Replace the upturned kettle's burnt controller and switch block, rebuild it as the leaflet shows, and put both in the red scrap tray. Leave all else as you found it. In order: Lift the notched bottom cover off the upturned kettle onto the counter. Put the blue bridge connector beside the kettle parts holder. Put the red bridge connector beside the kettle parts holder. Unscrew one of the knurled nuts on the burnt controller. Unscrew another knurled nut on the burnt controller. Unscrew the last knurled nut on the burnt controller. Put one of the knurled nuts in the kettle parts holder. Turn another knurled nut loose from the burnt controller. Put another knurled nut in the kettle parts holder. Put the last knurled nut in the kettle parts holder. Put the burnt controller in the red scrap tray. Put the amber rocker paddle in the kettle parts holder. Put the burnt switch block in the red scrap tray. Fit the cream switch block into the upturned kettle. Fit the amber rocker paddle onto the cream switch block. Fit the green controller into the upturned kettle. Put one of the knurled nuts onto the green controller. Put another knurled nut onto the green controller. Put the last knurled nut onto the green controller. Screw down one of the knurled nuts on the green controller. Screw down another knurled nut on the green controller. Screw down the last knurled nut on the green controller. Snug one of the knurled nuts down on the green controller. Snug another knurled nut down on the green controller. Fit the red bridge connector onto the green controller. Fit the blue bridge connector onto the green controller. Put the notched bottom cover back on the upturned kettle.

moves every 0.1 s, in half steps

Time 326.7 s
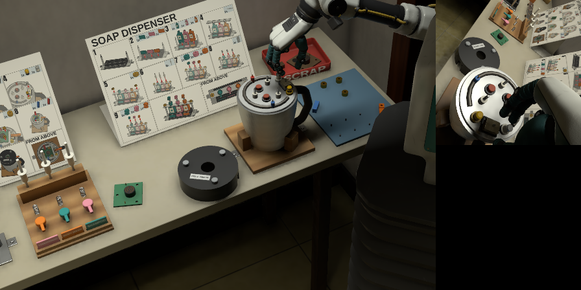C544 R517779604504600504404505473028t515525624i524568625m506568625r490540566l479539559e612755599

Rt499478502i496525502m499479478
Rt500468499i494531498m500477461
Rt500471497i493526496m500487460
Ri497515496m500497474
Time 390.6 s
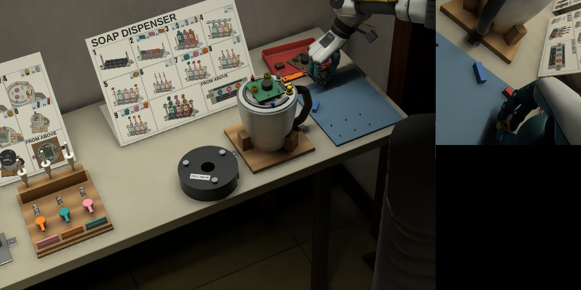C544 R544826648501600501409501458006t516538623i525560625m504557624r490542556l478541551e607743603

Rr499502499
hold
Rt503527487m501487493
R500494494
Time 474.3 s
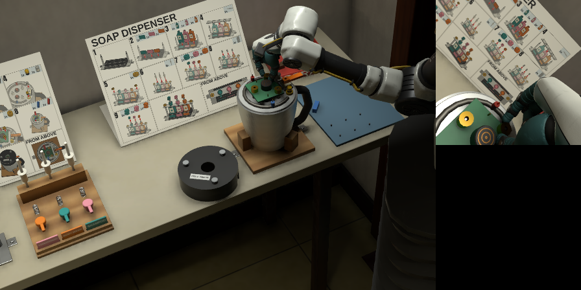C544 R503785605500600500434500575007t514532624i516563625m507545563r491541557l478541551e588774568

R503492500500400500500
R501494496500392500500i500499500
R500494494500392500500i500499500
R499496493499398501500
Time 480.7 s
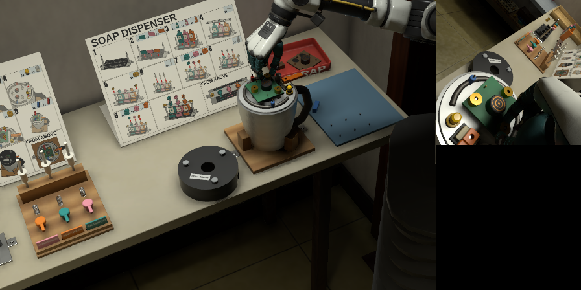C544 R503785605500600500425500434003t516534623i516561625m507543570r490541562l479540557e596748600

R499500496499470501500t500511497i502488496r500500497l501500498
R501500496500518500500m500500497r500500497l501501498
R501500496500560500500t500512496m500500497l501501498
R501498496500584500500m500500497r500501497
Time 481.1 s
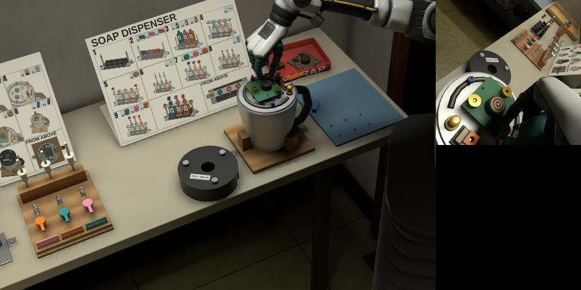C544 R503785605500600500418500442003t514534624i516560624m507543566r490541559l479540554e597748600

R500498497500592500500m500501497l500500498
R500500497499592501500
R499500496500592503500t503511497r499501498l500501498
R499498496501596501500
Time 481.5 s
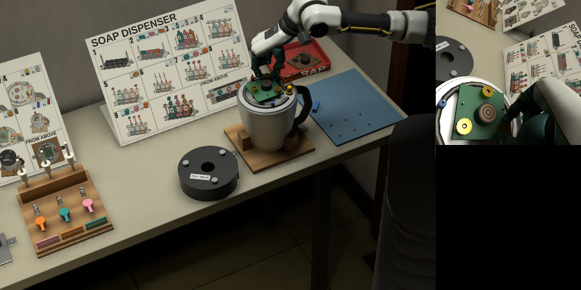C544 R503785605500600500400500510003t514534623i516561624m507544563r490542557l479541552e606752597

R497498497500602500500
R499498499500608500500m500501499r500501499l500501499
R499500499501610499500
R500498497501594499500t501507498i501493498
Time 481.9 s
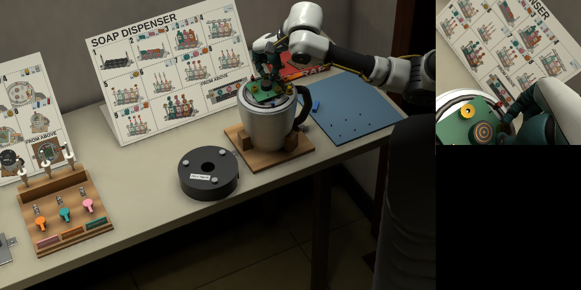C544 R503785605499600499433500574004t514534624i516561624m507545563r490543556l478542551e593771574

R500496494501552499500t500501500i500499500m500499501r500499500l500499501
R501496499501498499500t500498500i500502500
R503494500501444499500
R503494500503408500500
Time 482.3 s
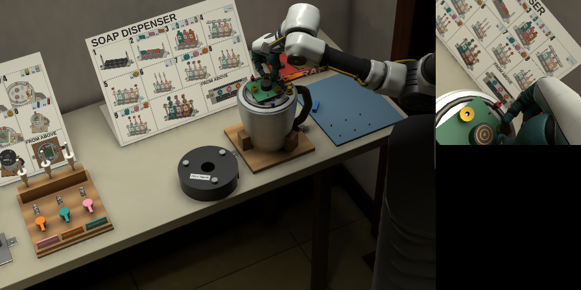C544 R503785605501600500425500566007t514531624i516563624m507544564r490542556l478541551e590772572

R503492497501394501500
R500494494499392501500
R499494493497396500500
R497494494497404500500
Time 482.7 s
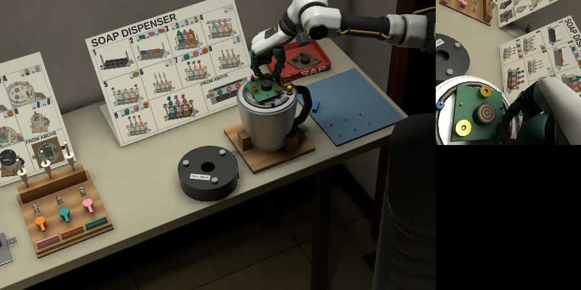C544 R503785605501600501400501499007t514532624i516564625m507544564r490542556l478541551e605754595

R499494496499408501500t501501501i499503501m500499508r500499507l501498506
R497496497497408503500t501501500i500499500m499500510r500499510l501498508
R499500499497410503500t502507499i501494499m499500507r500499507l501499505
R497500497499414501500t502513496i502487496m500501499r500501499l500501499
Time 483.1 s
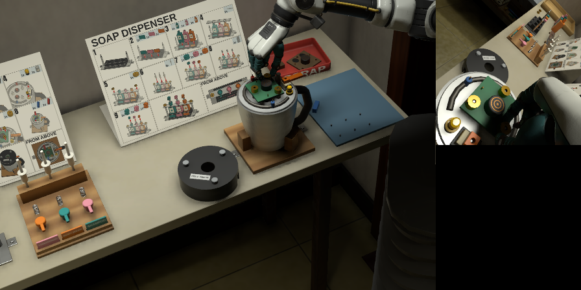C544 R503785605500600501416500446005t515533624i516563625m506543572r490540564l479539558e598747600

R499498496499448501500t501513496i501488496m500500497r500500497l501500497
R499498496497488500500m500500497r500500497l501501498
R499498496500536500500i501490497m500500497r500500497l501501498
R500498497501572499500m500500497l500500498
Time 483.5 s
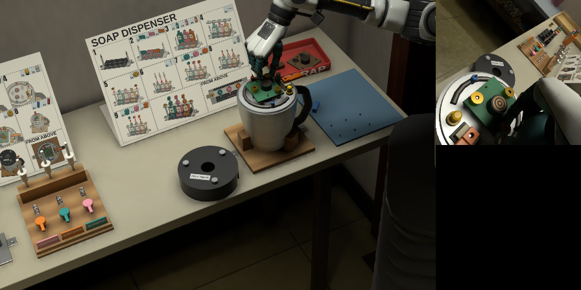C544 R503785605500600500419500441003t516534624i516560624m506544568r490541560l479540555e595748599

R501498496500588500500t500513496m500500497r500501497l500500498
R500498497500592500500m500500497r500501497l500500498
R497498497501592501500
R497498497501594501500
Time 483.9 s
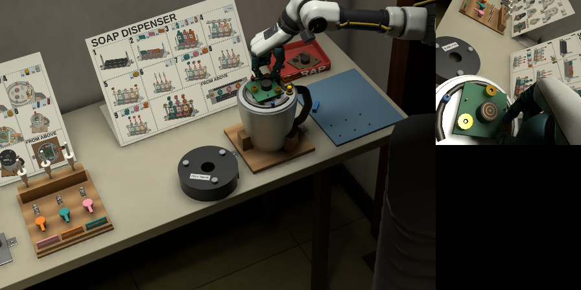C544 R503785605500600500400500492003t514535624i516561624m506544565r490541557l479540552e605750598

R497498497501598501500t502512496m500501498r499501499l500501499
R499498499500604500500
R499498499501608499500
R499498499501610499500t501510497i501491497r500501499
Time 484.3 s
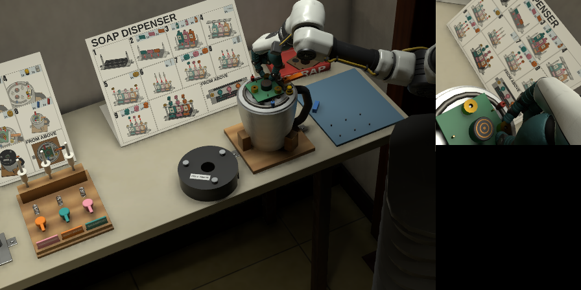C544 R503785605499600499425500567003t515535624i516561624m507545563r490542556l478541551e596769578

R499496496501578499500t500505499i501496499
R500496497501532499500t499500500i500501500r500499500
R501494501501474499500t501498500i500502500r500499500
R503492500501426499500
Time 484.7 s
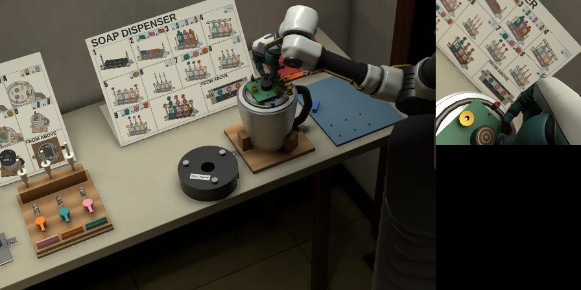C544 R503785605500600499438500578006t514533624i516563625m507545563r490542556l478541551e588773569

R503492500503398500500
R501494496501390501500i500498500
R500494494499392501500i500498500
R499496493497398500500t499501500
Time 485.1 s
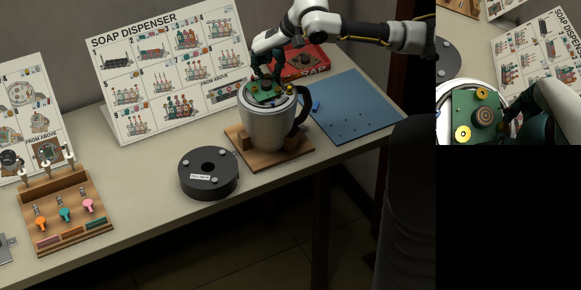C544 R503785605501600501400500509007t515532624i515563625m507545563r490542556l478541551e604757593

R499496496497404500500
R497496497499410501500t500498500i500501500m500499512r500499510l501498508
R499498499499410501500t501503499i501497499m500499511r500499509
R500500497499408501500t501509498i501491498m500500506r500500505l500499504
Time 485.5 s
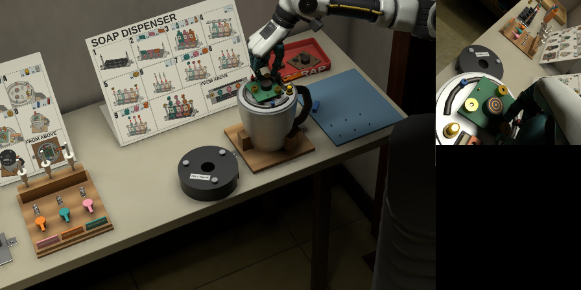C544 R503785605500600501415501448006t515533624i516563625m507543573r490540564l479539558e600747600

R499500496499426501500t501513496i502487496m500500497r500500497l500500498
R499498496499464501500m500500497r500500497
R500498497500508500500t500512496m500500497r500500497l501501498
R500498497500552500500i501491497m500500497r500500497l501501498
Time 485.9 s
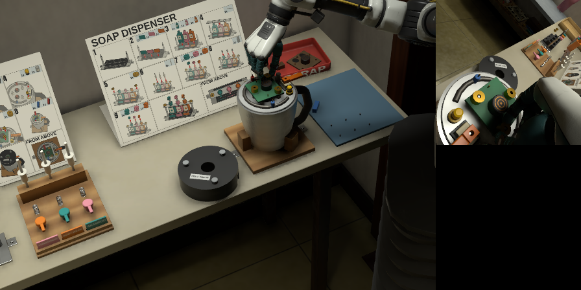C544 R503785605500600500424500435003t516533623i516560624m507544569r490541561l479540555e593749599

R500498497500580500500l501501498
R500498497500590500500m500500497r500501497l500500498
R500498497500592500500
R499498496501592501500i502490497m500500497r500501498l500500498
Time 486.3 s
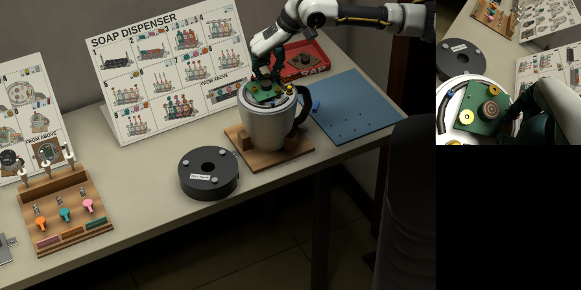C544 R503785605500600500400500491003t515534623i516561624m507544565r490541558l479540553e605749599

R497498497501594501500
R499498499501602501500
R499498499500608500500t502511497m500501499r500501499l500501499
R499498499501608499500
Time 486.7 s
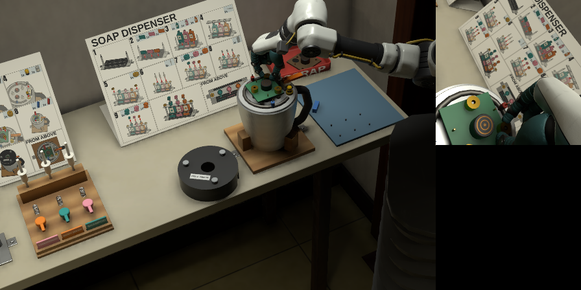C544 R503785605499600499419499558003t515534623i516561624m507544563r490542556l478541551e599766582

R499498499501600499500
R500498497503564497500
R500498497
R501498499500504497500
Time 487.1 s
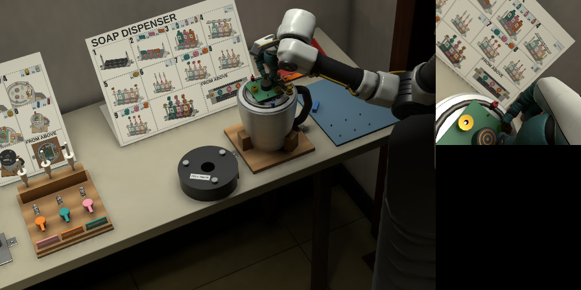C544 R503785605500600500446499584004t514534623i516561624m507544563r490542556l478541551e585775565

hold
hold
Rt503511497
R500496497t501505499i500495499
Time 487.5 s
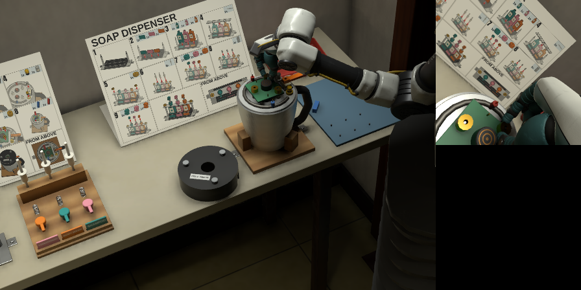C544 R503785605500600500446500584004t515534624i516561624m507544563r490542556l478541551e585774565

R501494499500494500500t500499500i500501500
R501490499501460501500t500498500i500502500
R501488499501424501500
R501488499500404500500
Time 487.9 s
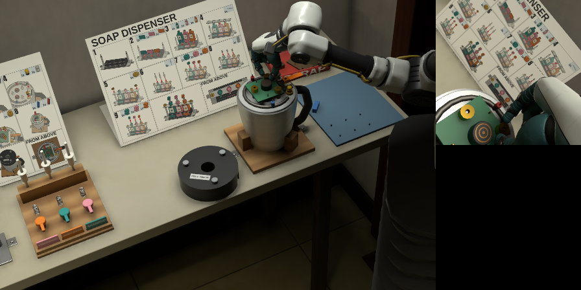C544 R503784605500600501421500561007t515532624i516563625m507544563r490542556l478541551e592771574

R501492496500398500500i500499500
R500496494499396501500
R500496494497398500500
R499496496497402500500
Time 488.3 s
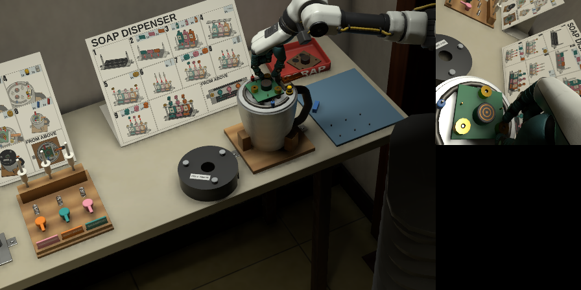C544 R504784605501600501400501495007t515532624i516563625m507544563r490542556l478541551e605752596

R499494496497406503500i501498500
R499496496497406503500i501497499
R499496499499408501500
R499498496499428501500
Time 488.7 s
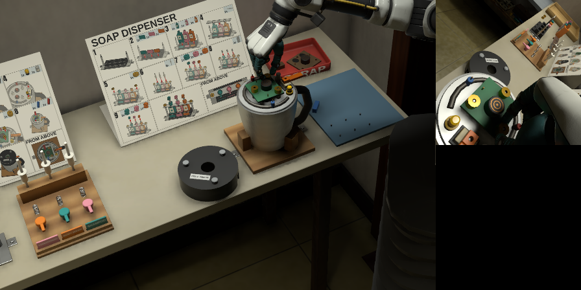C544 R503784605500600500423500436006t515532624i517562624m507544563r490542556l478541551e597747600

R499502496499464501500
R501504496
R503504497t500498500i498504501m500499503r500499502l500499502
Rt501506499i499498500m499499510r500498509l501498508
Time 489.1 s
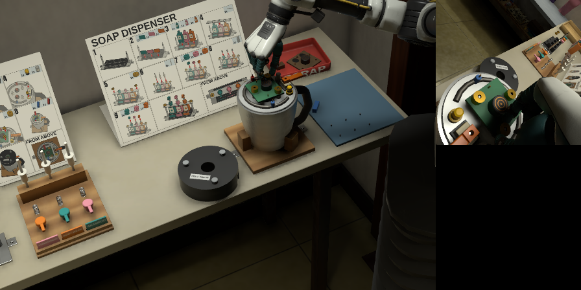C544 R503785605499600500429499430007t515531624i516562624m507544565r490542557l478541552e593749599

Rt501511497i500492498m499499506r500499505l501499505
R500498497500506500500t501510498i501493498m500501500r499501500l501500500
R499498496500516500500t501507498i501495498m500500497r500500497l501500498
R500498497501524499500t501508498i501495499m500500497r500500497l500500498
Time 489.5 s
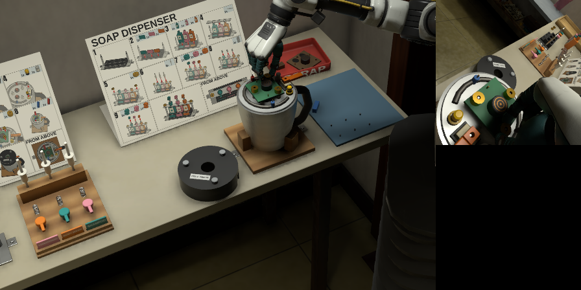C544 R503785605499600500424499435004t515533624i516560624m506544567r490541560l479540555e595748599

R500498497500528500500t501509498m500500497r500501497l500500498
R500498497500528500500t502511497i501492498r500501497
R500498497500528500500t503512496i501491497m500501497l500501498
R499498499500528500500t503514495i501489496r500501498
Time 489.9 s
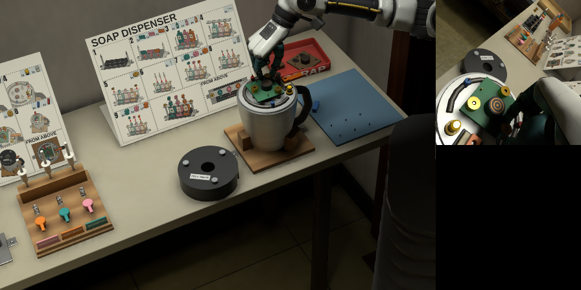C544 R503785605500600500413500451004t514534624i516560624m506544564r490542557l478541552e599747600

R497498497500528500500t504516495i501488496l500501499
R499498496500526500500t504517494i501487495m500501499l500501499
R500498497500528500500t505519493i502485494
R499498499500528500500t506520493i503484494
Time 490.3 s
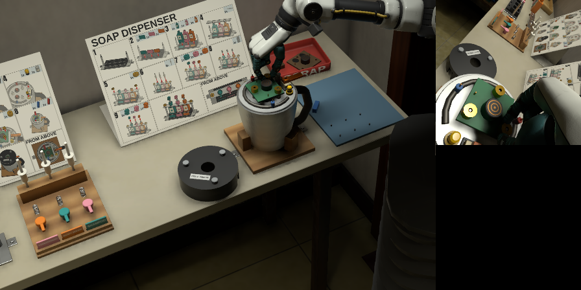C544 R503785605500600499405499469004t512534623i516560624m506545563r490543556l478542551e603747600

R499496499501528499500t507520493
R499498499501528499500
R499498499501528501500
R499498499501528501500
